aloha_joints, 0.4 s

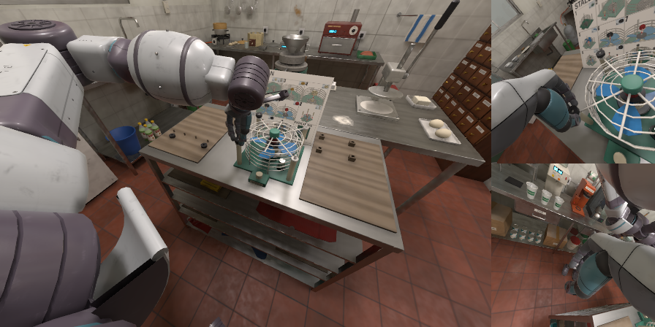R joints 167 53 -137 89 -45 115 32, 621 -439 284, 0 0 -100, -100 9 0, 36, tips 21 30 153, 30 86 155, 6 86 155. L joints 155 76 -123 135 65 -106 123, 545 420 143, -2 0 -100, -35 -94 0, 19, tips 22 -38 153, 30 -78 154, 5 -76 155. Torso joints 363. Base. Head 45 45. Camera 216 58 496, 50 50 -70, 71 -71 0
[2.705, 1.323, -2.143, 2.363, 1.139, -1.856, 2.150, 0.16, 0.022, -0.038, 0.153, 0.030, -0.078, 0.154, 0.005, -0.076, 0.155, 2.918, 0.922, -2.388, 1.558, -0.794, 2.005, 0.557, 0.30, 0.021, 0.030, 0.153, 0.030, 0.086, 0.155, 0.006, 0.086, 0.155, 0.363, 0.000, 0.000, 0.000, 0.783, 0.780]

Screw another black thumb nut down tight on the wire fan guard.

[2.592, 1.591, -1.961, 2.428, 0.998, -1.466, 1.328, 0.04, 0.023, -0.054, 0.148, 0.030, -0.067, 0.151, 0.006, -0.071, 0.152, 2.919, 0.922, -2.388, 1.559, -0.794, 2.006, 0.558, 0.30, 0.021, 0.030, 0.153, 0.030, 0.086, 0.155, 0.006, 0.086, 0.155, 0.363, 0.000, 0.000, 0.000, 0.781, 0.780]
